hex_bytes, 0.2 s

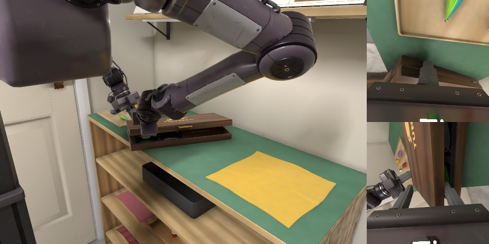R -129 325 802, -22 60 77, 16 80 -57, 64. L -178 376 958, 49 84 -23, 63 -15 76, 0. Base. Camera 1202, 0 36 93, 100 -1 0

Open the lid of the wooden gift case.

7FB8027FE8038077F36AC800800800800800800FFF800800800
